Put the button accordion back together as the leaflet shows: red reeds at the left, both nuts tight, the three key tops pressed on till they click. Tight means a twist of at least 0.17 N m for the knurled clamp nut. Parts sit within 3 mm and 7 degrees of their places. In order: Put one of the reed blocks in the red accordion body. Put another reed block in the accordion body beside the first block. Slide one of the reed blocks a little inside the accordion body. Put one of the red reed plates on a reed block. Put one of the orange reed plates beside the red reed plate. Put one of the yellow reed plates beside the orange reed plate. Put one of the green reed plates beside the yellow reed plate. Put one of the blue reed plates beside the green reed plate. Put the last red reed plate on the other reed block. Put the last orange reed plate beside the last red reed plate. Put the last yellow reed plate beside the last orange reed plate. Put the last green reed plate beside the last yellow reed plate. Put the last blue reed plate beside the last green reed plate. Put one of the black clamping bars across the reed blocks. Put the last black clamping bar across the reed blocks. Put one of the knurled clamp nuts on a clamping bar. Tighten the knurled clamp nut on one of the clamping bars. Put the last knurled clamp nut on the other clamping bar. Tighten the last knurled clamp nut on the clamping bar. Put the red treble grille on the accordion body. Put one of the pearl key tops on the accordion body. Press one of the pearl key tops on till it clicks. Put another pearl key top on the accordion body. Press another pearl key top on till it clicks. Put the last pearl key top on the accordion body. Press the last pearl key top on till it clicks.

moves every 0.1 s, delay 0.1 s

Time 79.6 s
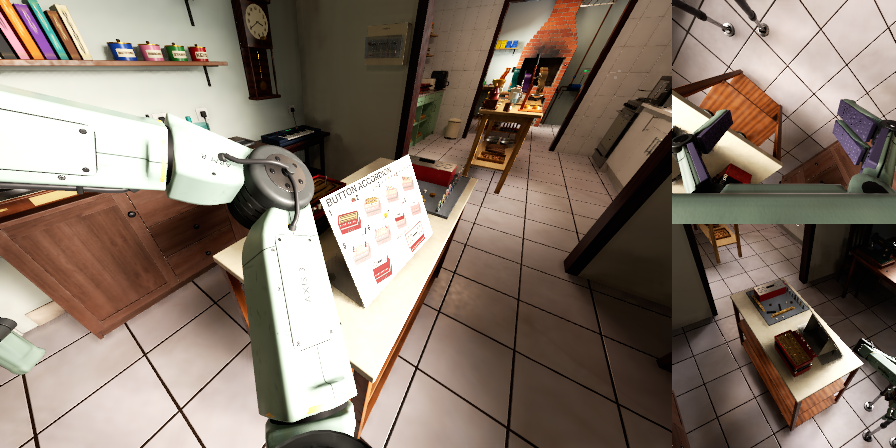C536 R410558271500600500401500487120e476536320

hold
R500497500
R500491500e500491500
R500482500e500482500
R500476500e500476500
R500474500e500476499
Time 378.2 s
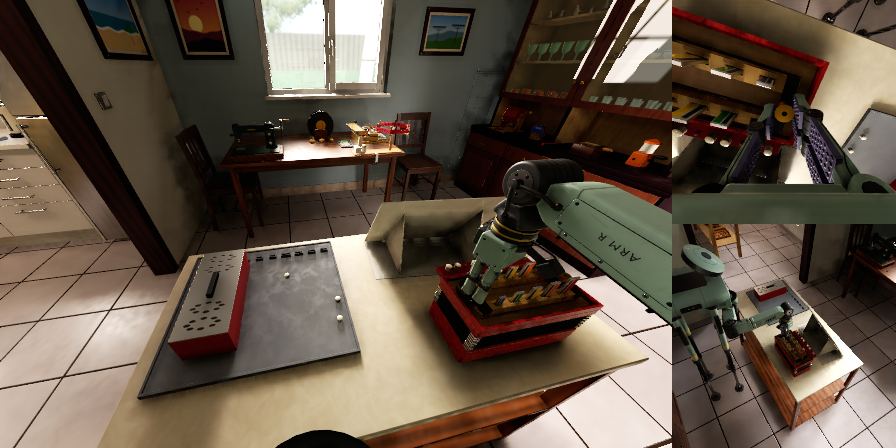C535 R576598327500600500410500457022e579549237

hold
hold
hold
hold
R499501500500478500514
R499501500500456500507
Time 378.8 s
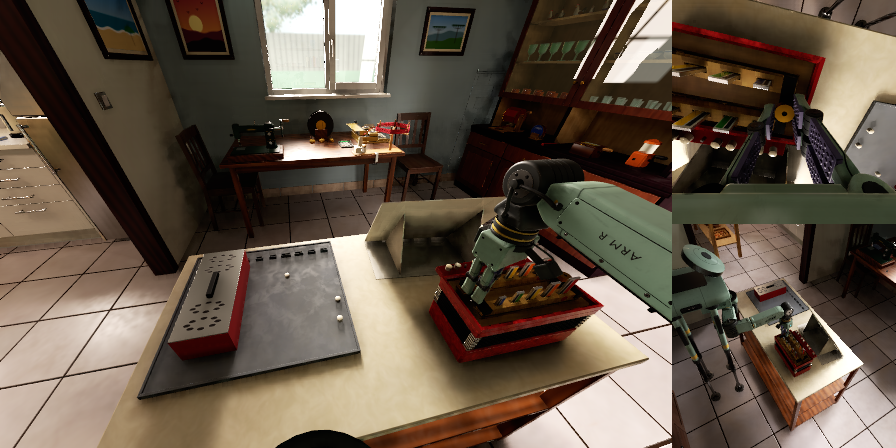C535 R576598327500600500407500463022e579548237

R500501500500446500500
R501500500500447500500
R500500500500446500500
R500500500500453500490e501503501
R500500500500489500500
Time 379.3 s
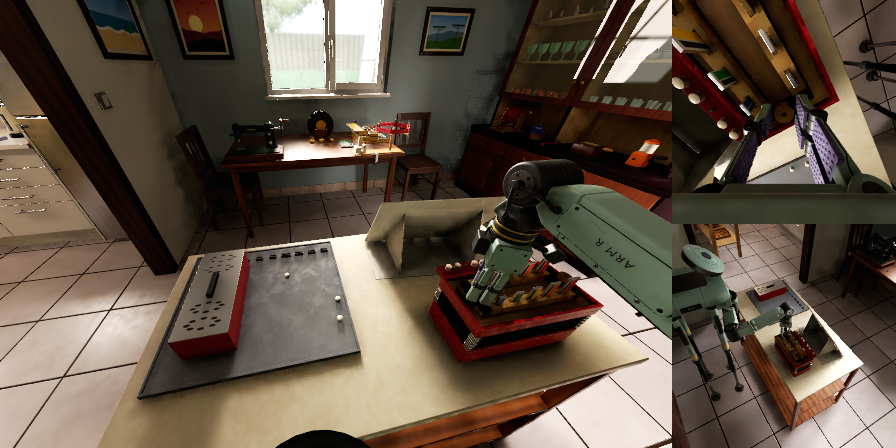C536 R575598327500600500470500404029e582556239

R500499500500528500500
R500499500500548500500
R500499500500551500500
R500499500500552500500e498495499
R500500499500486500500e502505501
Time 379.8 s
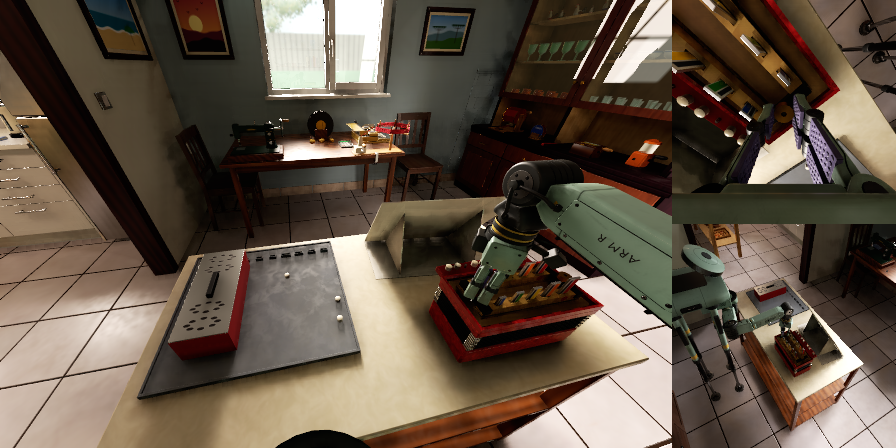C536 R575598327500600500437500422023e579549237

hold
hold
hold
hold
R500500500500484500515
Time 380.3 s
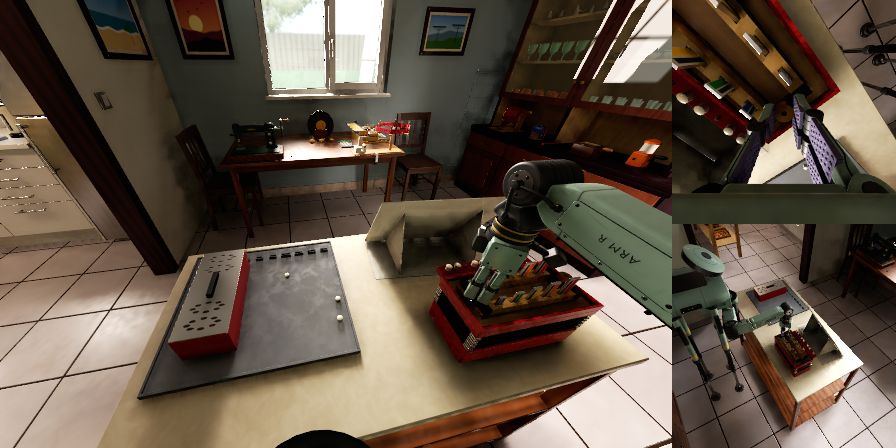C536 R575598327500600500447500415023e580551237

R500500500500469500506
R500500500500463500500
R500501500500465500500
R500501500500477500500
R500500500
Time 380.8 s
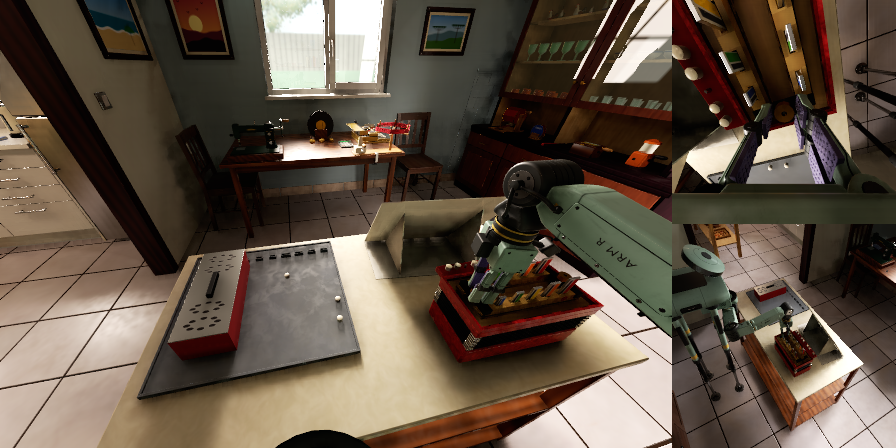C536 R575598327499600500492500400029e582555238

hold
R500500500500500500481
hold
hold
hold
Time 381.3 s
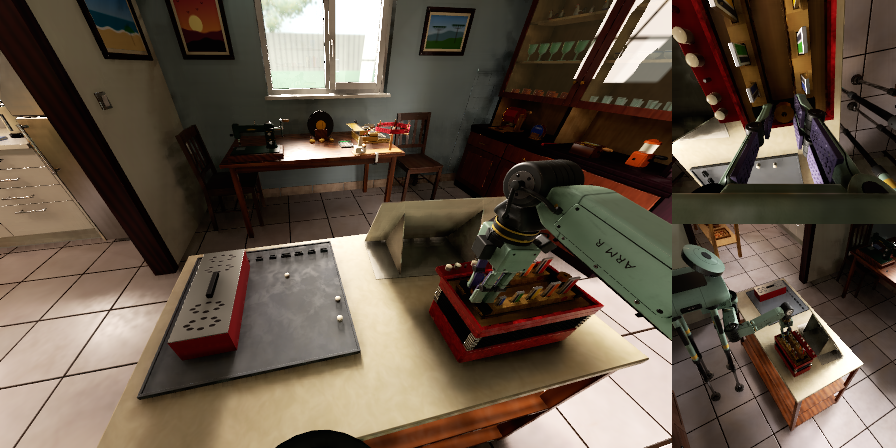C536 R575598327499600500500500400023e582556238

hold
hold
hold
hold
R500500499499506500500
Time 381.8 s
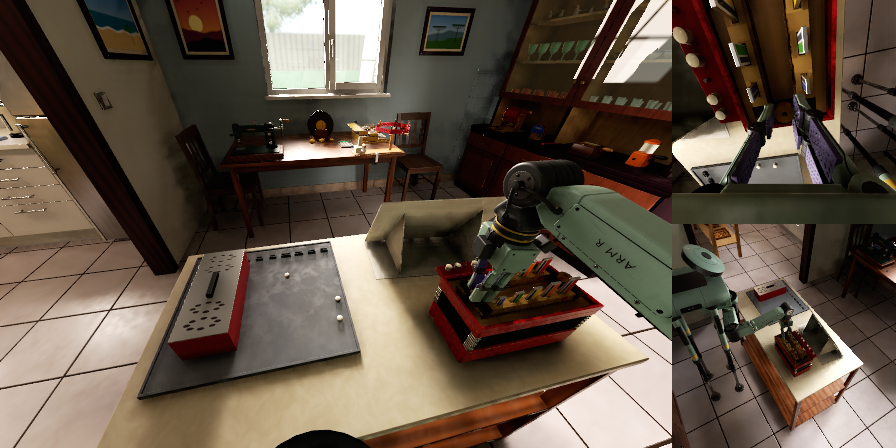C536 R575598327499600501500501400022e582556238

R500500499499511500500
R500500499499514500500
R500500499500514500500
R500500500500496500500
hold
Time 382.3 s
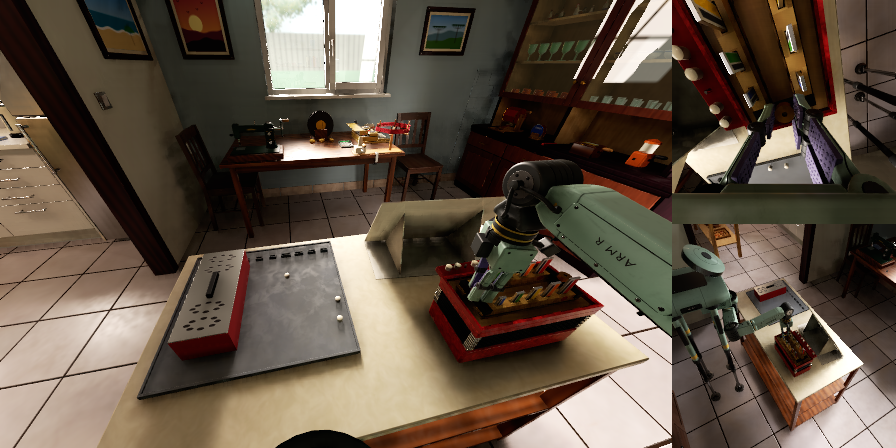C536 R575598327499600500484500401022e581554238

hold
hold
hold
R500500500500499500515
R500499500500500500508
R500499500500500500500
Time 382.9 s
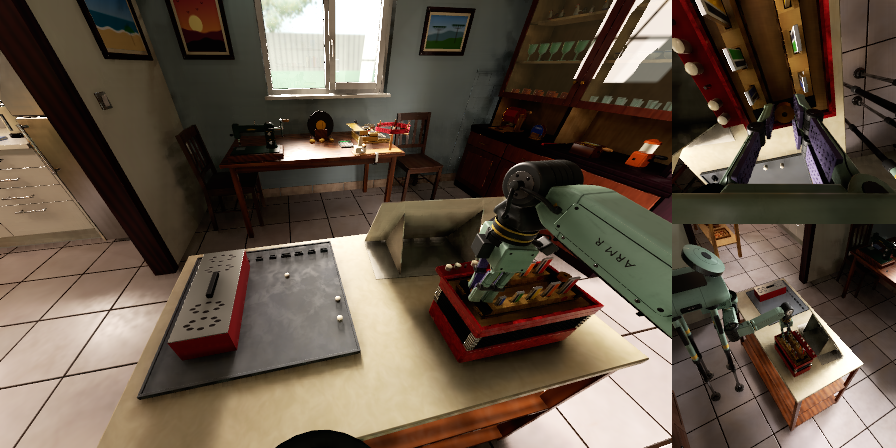C536 R575599327499600500491500400025e581555238

hold
hold
hold
R499488500
R495476500500499499500
R480476502500496499503
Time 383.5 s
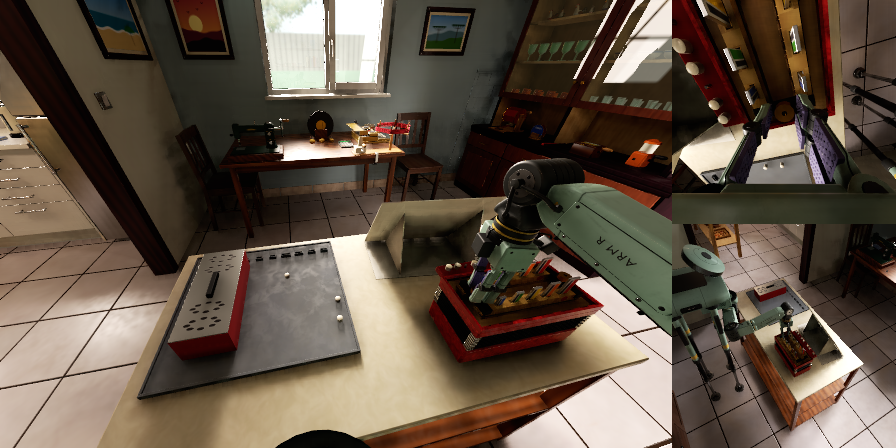C536 R575597327499600500491500400030e581554239

R463483504500492500500
R449494506500488500500
R440501507500485500495
R435505508499482500500
R435506508499479501500e498499532
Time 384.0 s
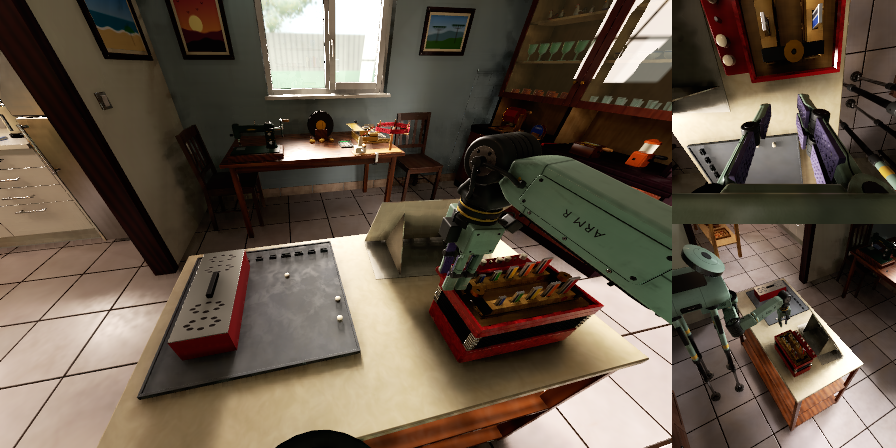C535 R555590330501600500508500400033e579548245

R434506508500477501500e497501537
R434506507500476501500e494500540
R434506507500475501500e490498544
R435506508500475501500e486498547
R435505508500474501500e482498551
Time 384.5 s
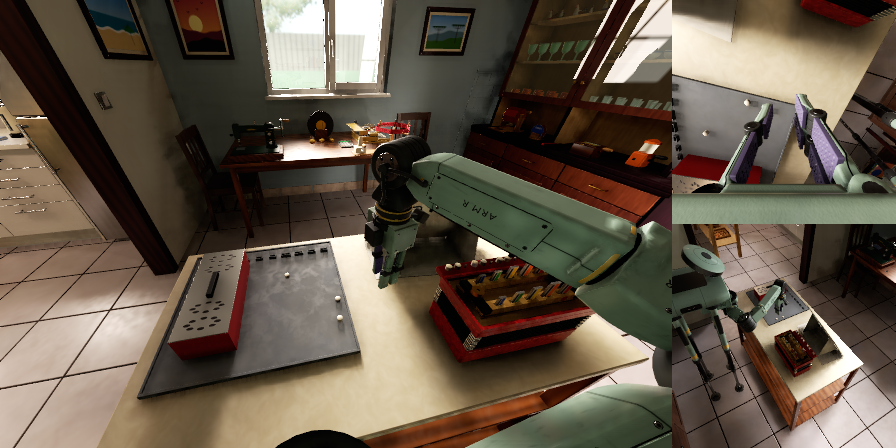C535 R520592334501600500547499412028e576546264

R435505507500473501500e477499553
R436506507500473501500
R436506508500473501500
R436505508501474501500
R435506508501474501500
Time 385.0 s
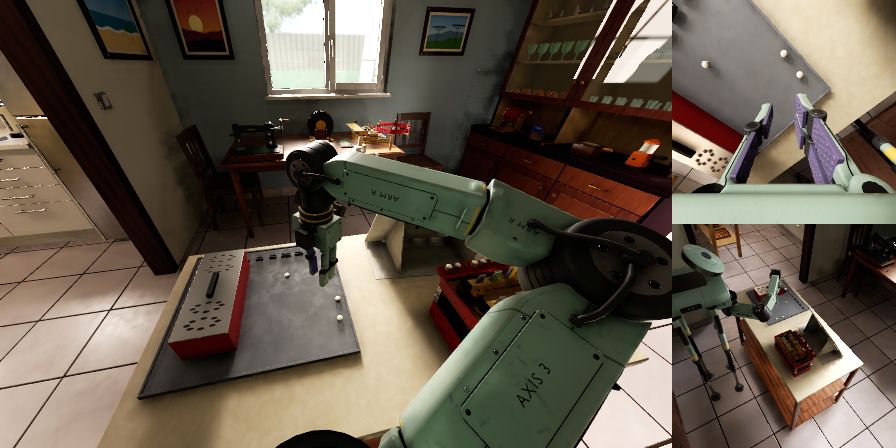C536 R486595338501600499583499445028e563545292

R435506507500474501500
R436506508500476501500e451506543
R434505508501477501500e447507540
R434506508501478501500
R435506508501480501500
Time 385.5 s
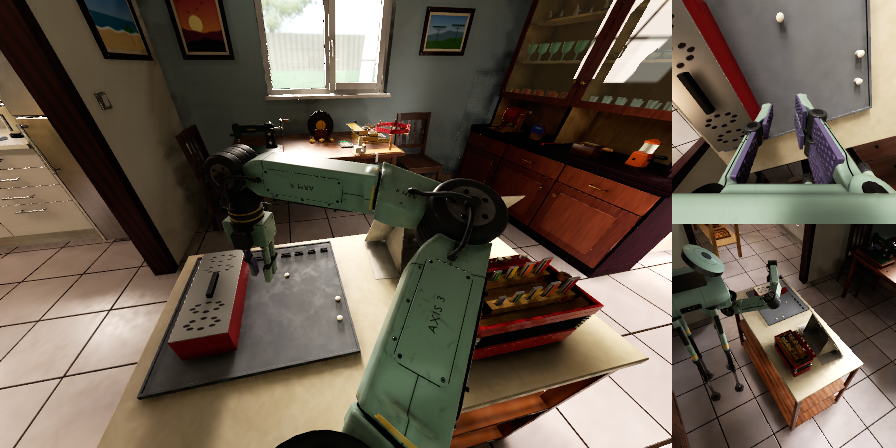C536 R452598342500600499599499487028e538546316

R438506508500483501500
R445509507501486501500
R453513506501489501500
R470516505501494501500
R485517503
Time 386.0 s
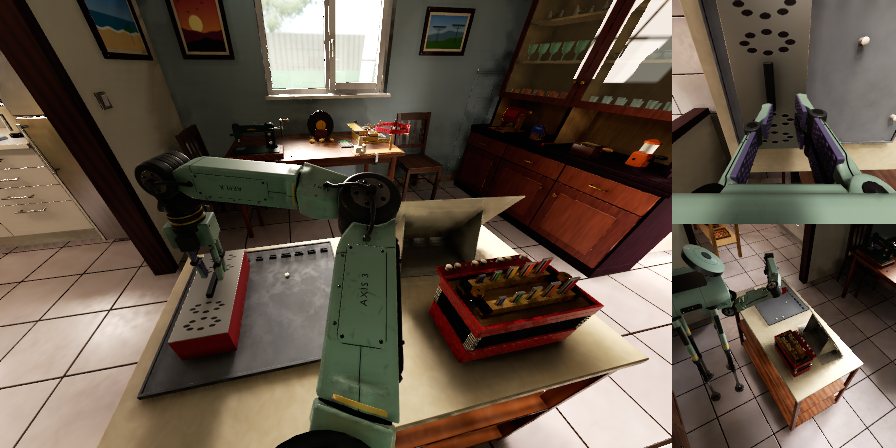C536 R421603345500600500598500518028e509550328

R495511502
R498504501500500500500
hold
hold
hold
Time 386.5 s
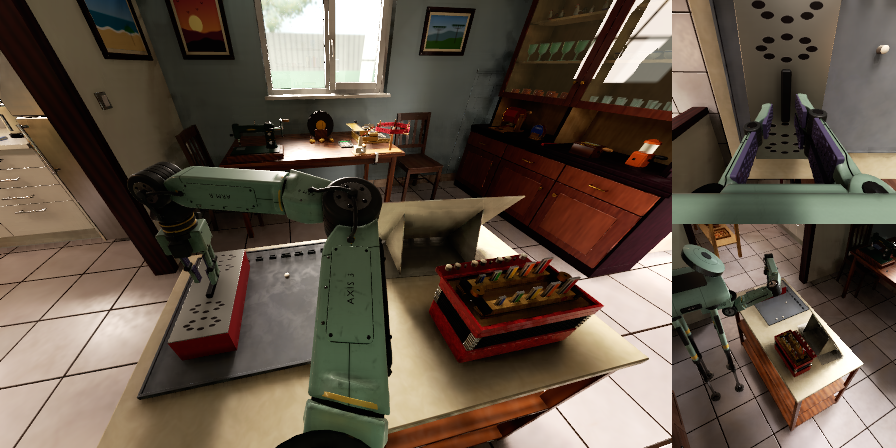C535 R416607346501600500598499520028e505552329

hold
R501511503
R502521506500501501500
R502524505
R500518502
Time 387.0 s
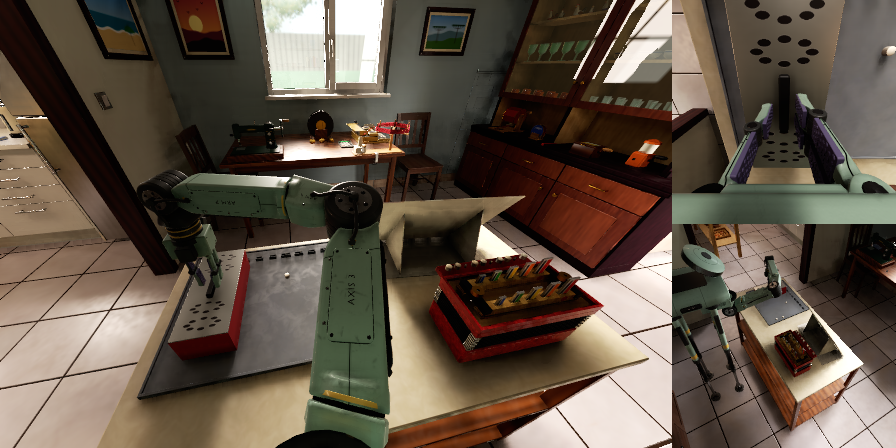C536 R417613347500600500598500519028e506554330

R500510500
hold
hold
R500501500500500500480
hold
hold
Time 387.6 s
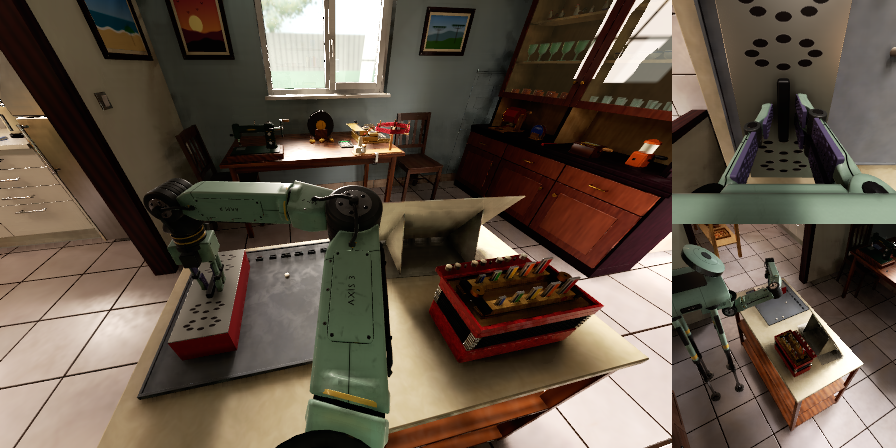C535 R417617348500600500598500519028e506556331

hold
R499501500500500500500
hold
hold
hold
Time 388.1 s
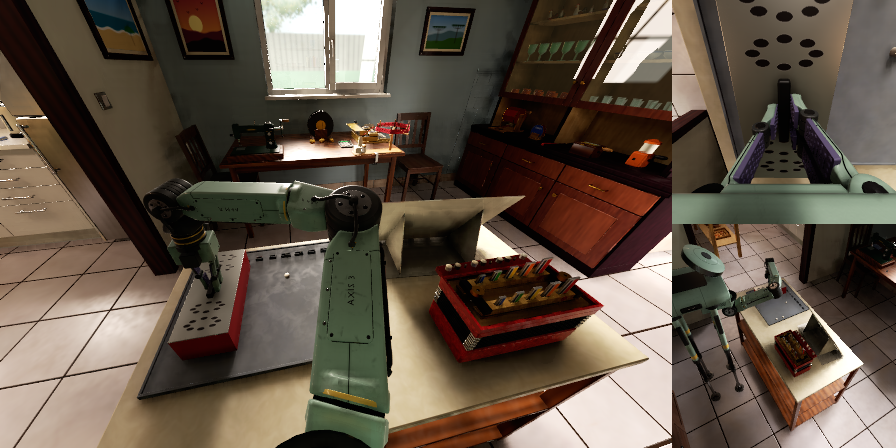C535 R417617348500600500598500519014e506556331

hold
hold
R502488500
R506476499
R522469495500497500500
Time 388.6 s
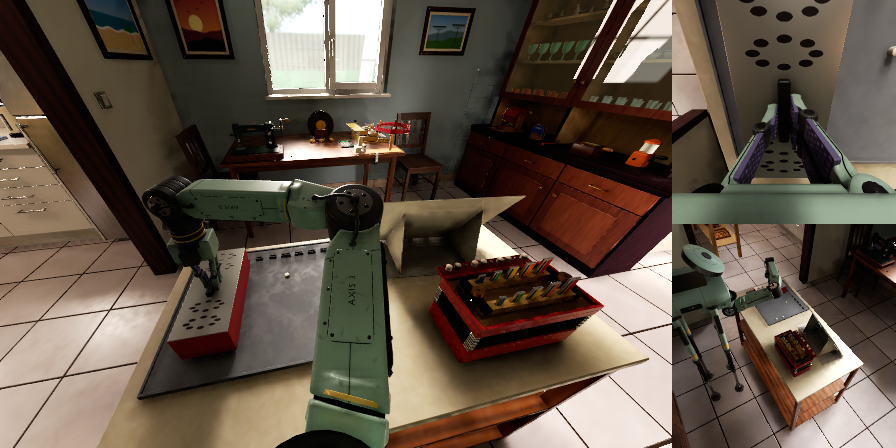C536 R418614347500600500598500519014e506555330

R539472491500493500500e537490490
R550476489500489500500e548495487
R554480488500485499500
R555482488500482499500
R554483488499481499500
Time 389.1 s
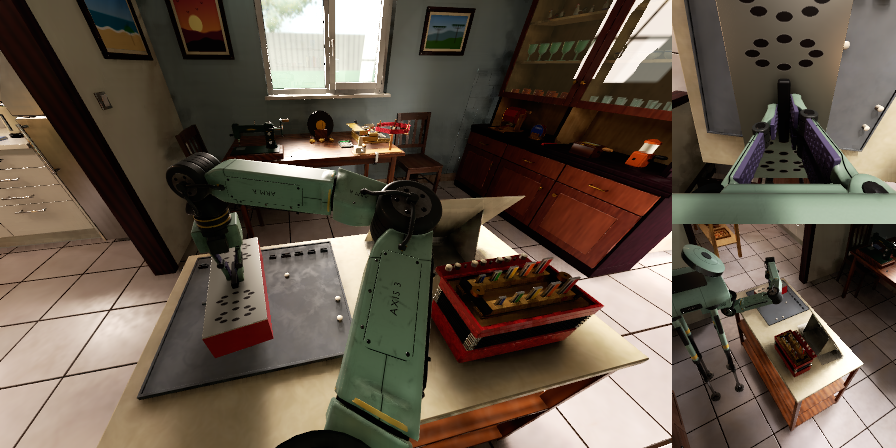C536 R440601342500600501593500537014e525551324

R554483488499479499500
R554483488499477499500
R554482488499476499500e543504471
R554482488500475499500e542499465
R554483488500474499500e539496461
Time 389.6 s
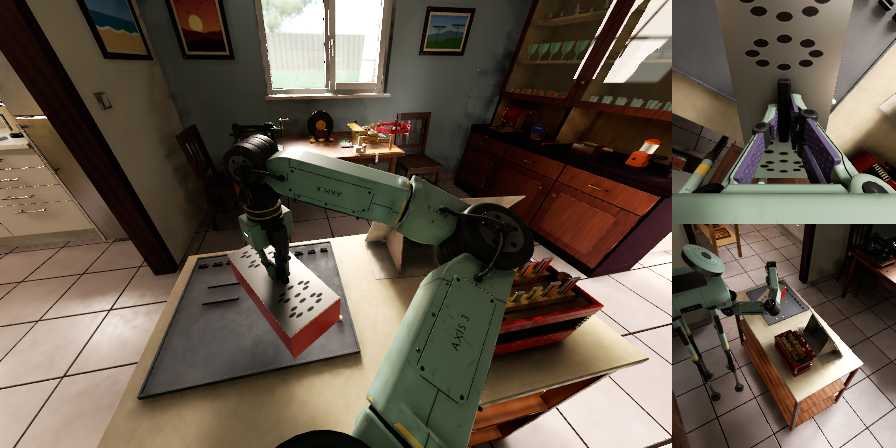C536 R468592336500600501570500571014e550553311

R555483488499474499500e536495458
R555482488498475498500e532491455
R556482487498475497500e528488452
R555482487498475496500e523489453
R555483488499476495500e519487451
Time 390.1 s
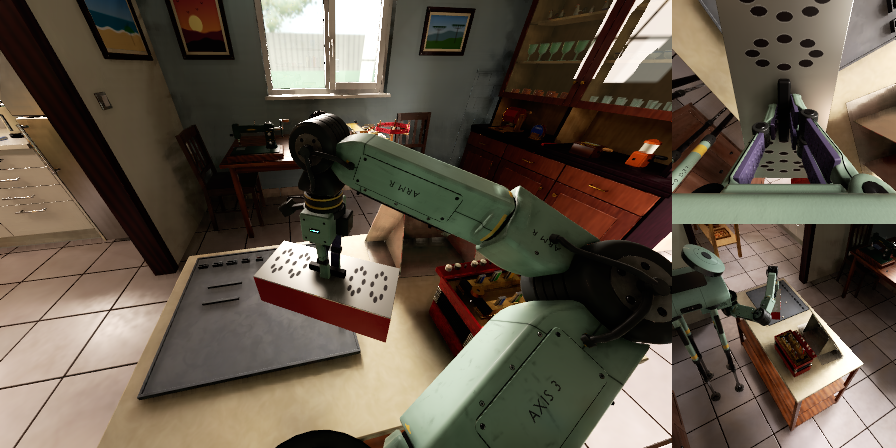C536 R497583329502600499531500595014e568551288

R556483489499477494500e515484448
R557482488499479494500e512486448
R556482489500481495500e510492451
R556483491500484495500e508495455
R555485494500488496500e506499462
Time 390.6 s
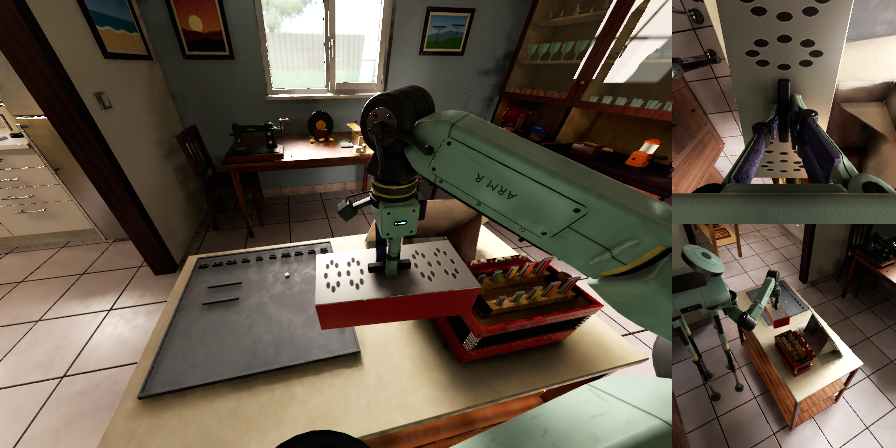C536 R526574323511599501492499600014e576545262

R556486497500493496500e503499467
R557488502500497498500e503502475
R557490506500499499500e501500481
R556493509e501501488
R557494511e502504494
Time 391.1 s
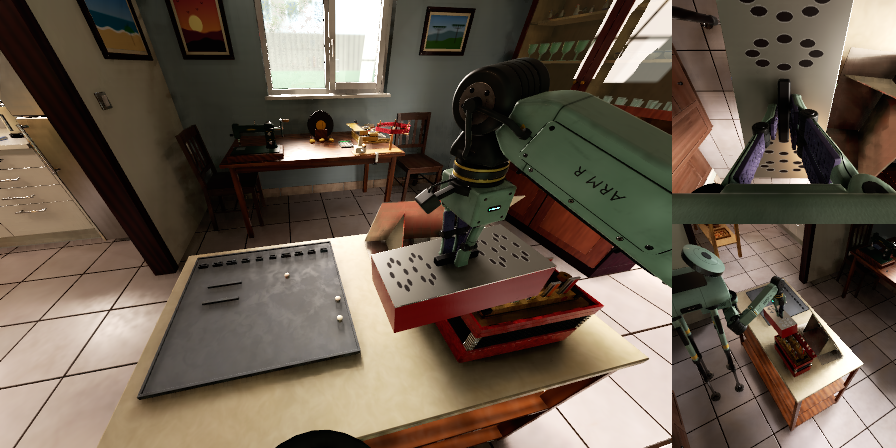C536 R555568323514599502482500598014e578545246

R558497511e501502497
R557499511e500500499
R557499511e500501504
R556500511500500502500e499499508
R552504510499500507500e500501514
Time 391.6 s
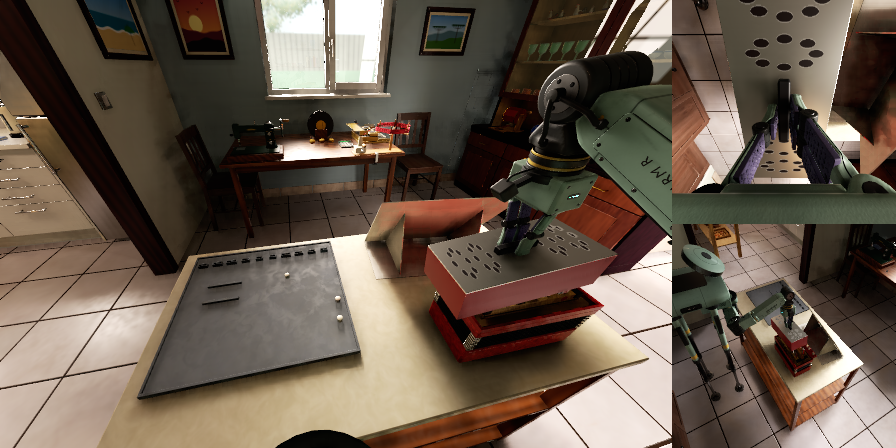C535 R585567329513599502482500598014e579546246

R546508509498501510500e499500518
R533512507499501508500e498498513
R519512504500500504500e499500506
R508508502
hold
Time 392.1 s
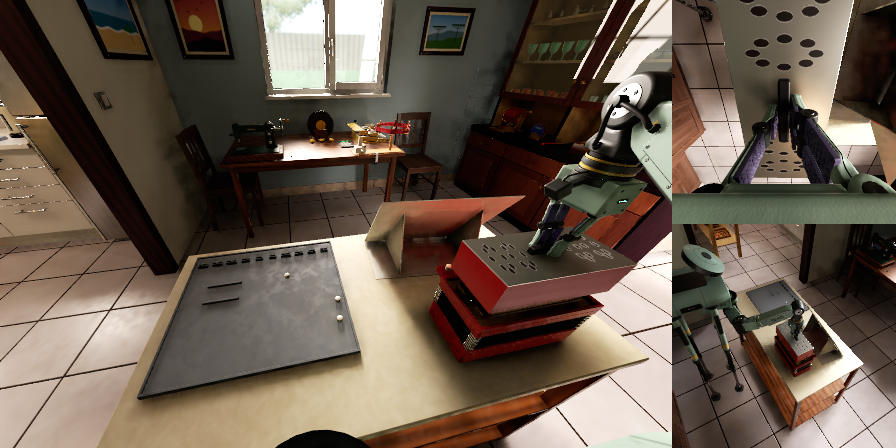C536 R603572332500600500482500598014e578546253

hold
R500499500
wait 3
R500500500
R500503500499500499500
R500505501498501499500
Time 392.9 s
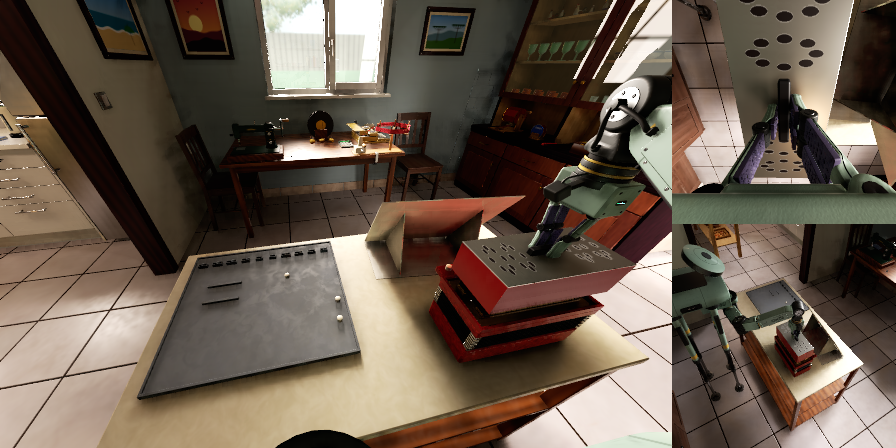C536 R604573332500600500482500598014e578547253

R499505501498501499500
R499504501498500499500
R499505501498499498500
R500505501
R500505501499500499500
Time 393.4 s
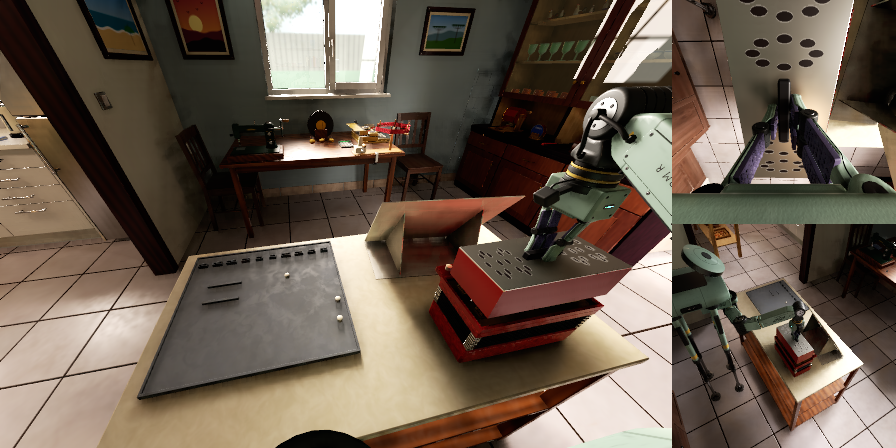C536 R603576333503600496482504598014e578547254

R500504500498501499500
R499505501
R500505501499500499500
R500505500
R499504500
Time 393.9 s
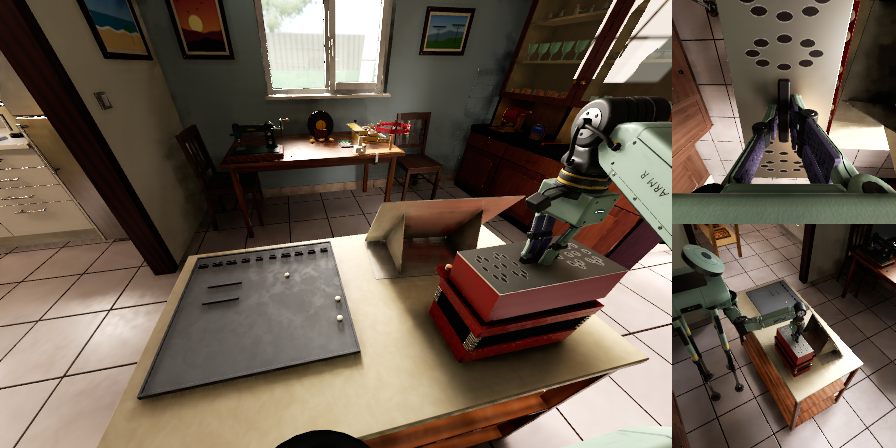C536 R603579333505600494483507598014e579548254

R499503500
R498501501
R496500502
R496501502
R498502500501500501500
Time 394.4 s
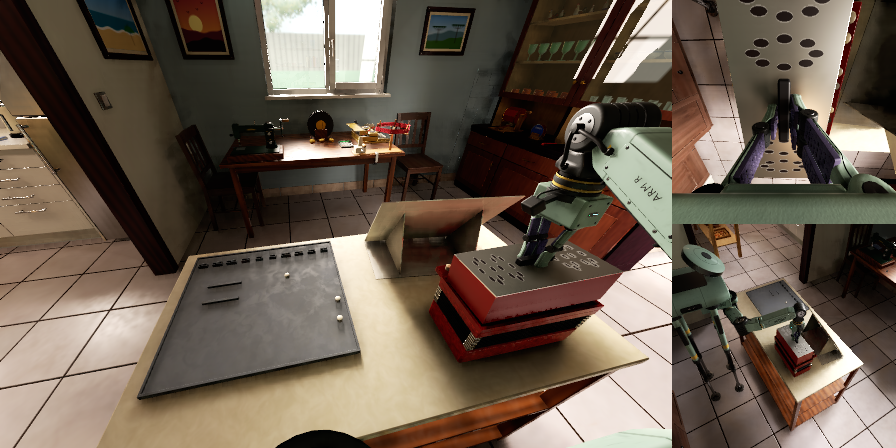C536 R602581334505600494482507598014e579549254

R500504499502500501500
R500506499503500502500
R500506499503500502500
R500506499502500502500
R500506499502500501500
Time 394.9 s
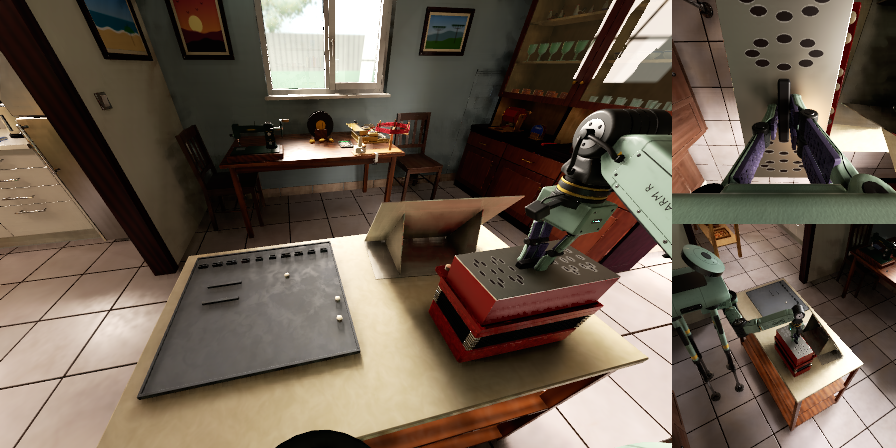C535 R603583333502600498482502598014e580551252

R501506499502500501500
R501504499
R501501499501500501500
hold
hold
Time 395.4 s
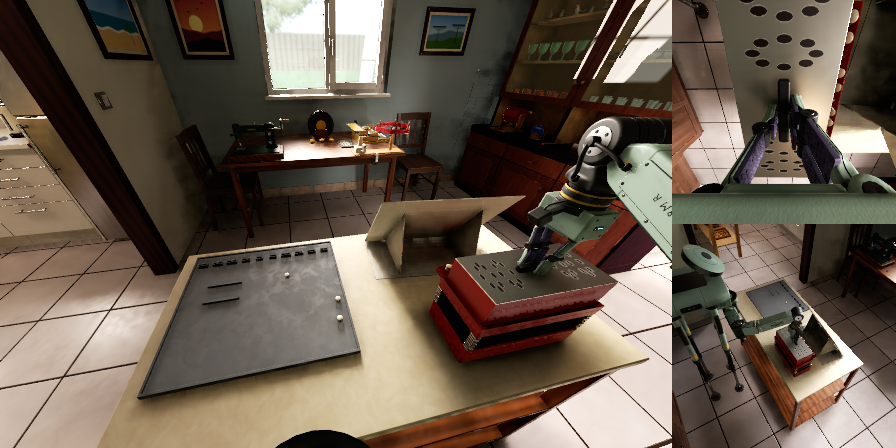C536 R603585332500600500482500598014e581553249

R500499500500500501515
R500500500500500500510
R500500500500500500500
hold
hold
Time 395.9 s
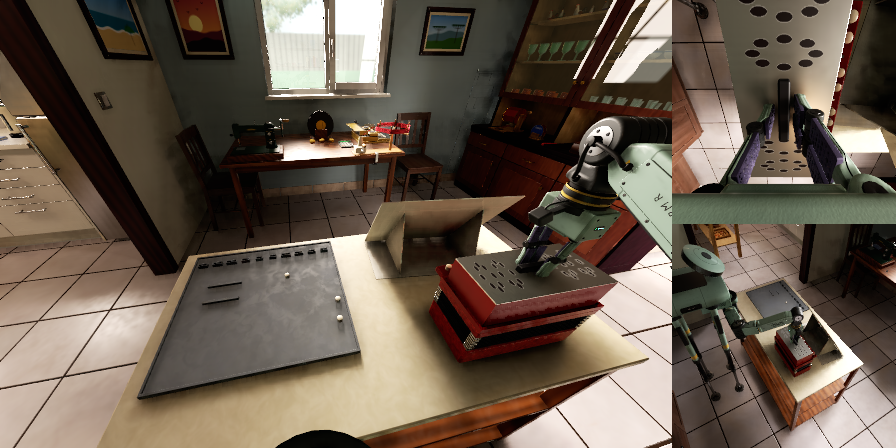C535 R604585332500600500482500598024e581553250

hold
R499488500
R496477500
R482477500500500500504
R465485501
R450496502
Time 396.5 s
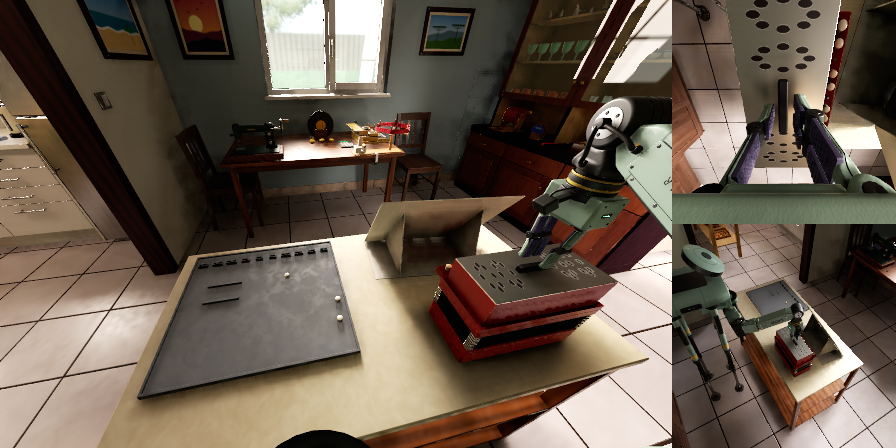C535 R600578332500600500482500598024e579549250

R441505502500500500497
R436510501
R437512501
R438516501e499498503
R439521502e499498506
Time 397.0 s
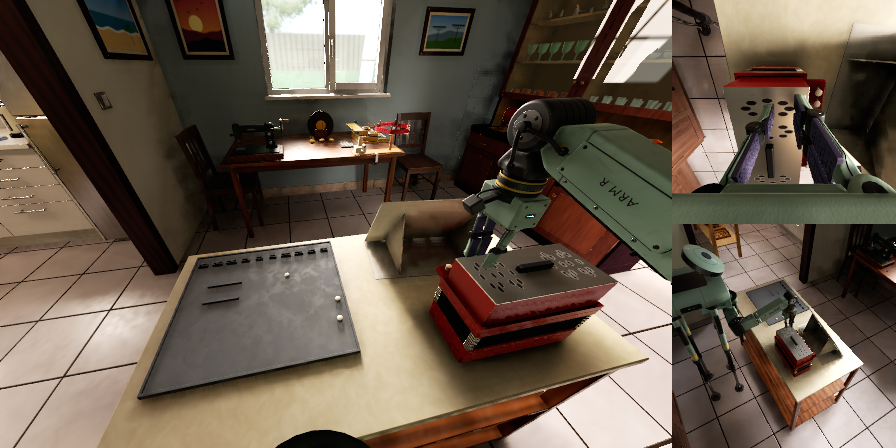C535 R570580333501600500482500598025e579548248

R442528502e500501510
R444534502e501505514
R445537501e501506517
R447537501500499501500e499505521
R448537501e498505526
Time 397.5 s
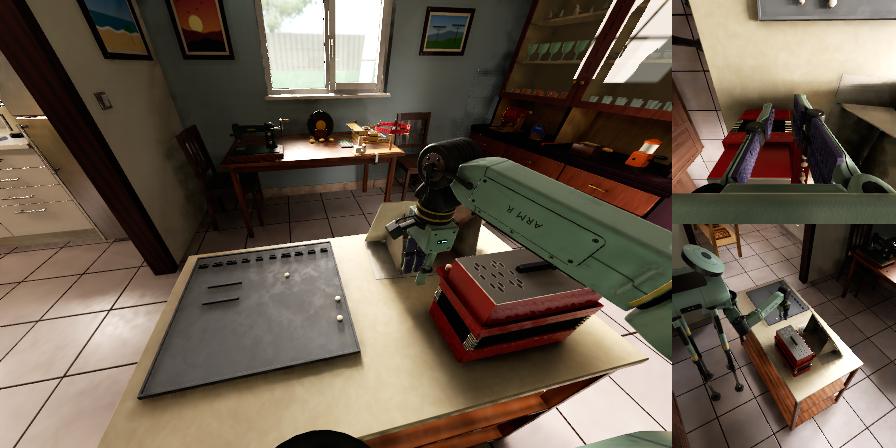C536 R540595334501600500482500598025e579548254

R448538502e498509531
R446538502e499522540
R447538501e496523542
R455536501
R465534501
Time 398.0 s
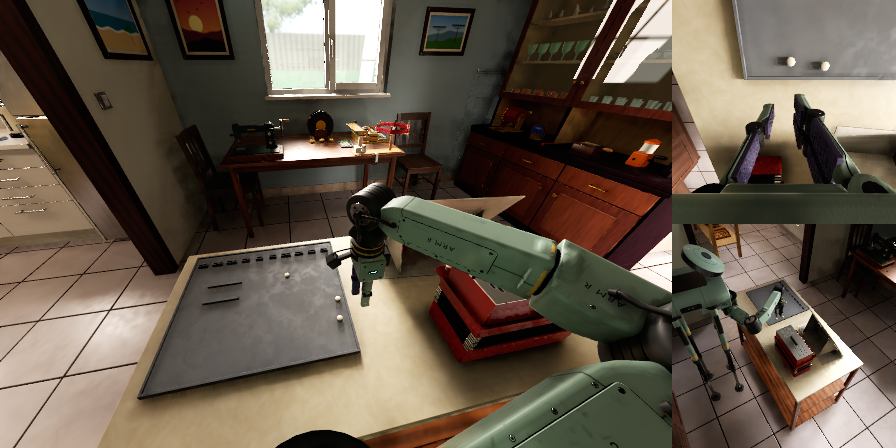C536 R512615335501600500481500598025e577555273

R478529500
R489523500
R496513500
R499504500
hold
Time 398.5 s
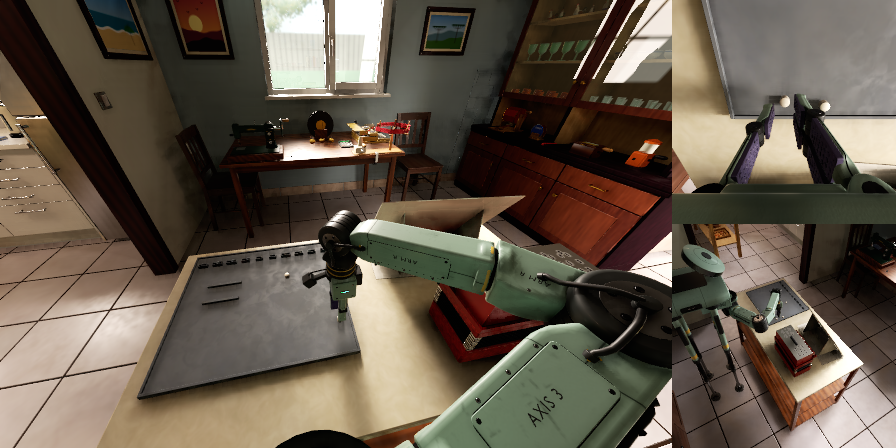C536 R501628335501600500481500598025e574559283

hold
hold
R500508501
R500516501
R499517501
R500513500
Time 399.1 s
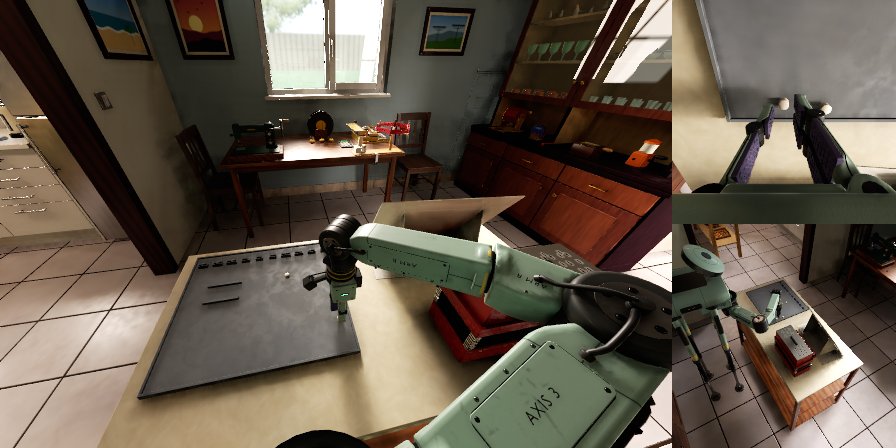C535 R501632335500600500481500598025e574560283

R500507500
hold
hold
R500500500500500500483
hold
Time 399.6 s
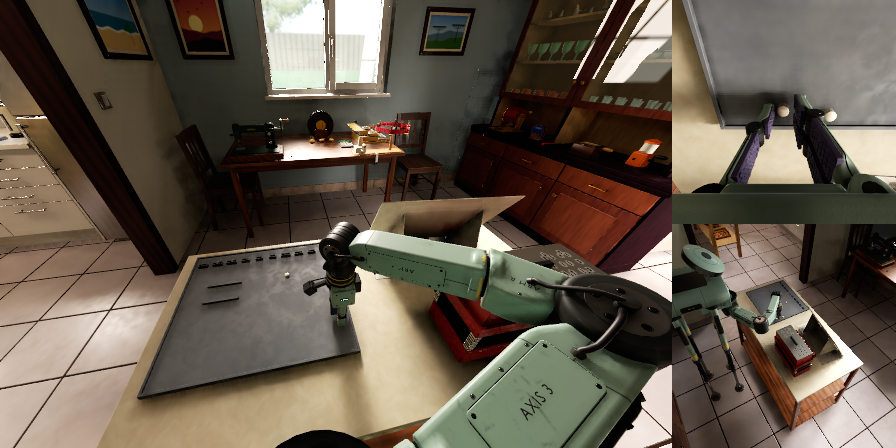C536 R501635335500600500481500598025e574562284

hold
hold
hold
hold
hold
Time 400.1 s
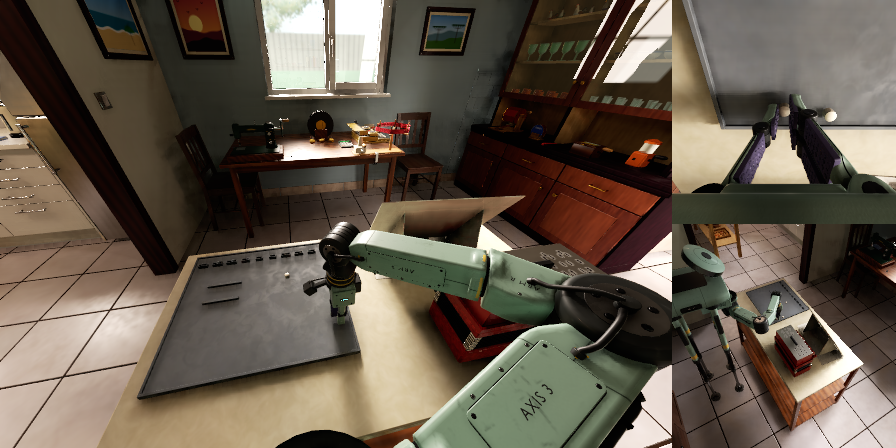C536 R501635335500600500481500598013e574562284

R500500500500500500504
hold
hold
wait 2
R501486501
R505473502
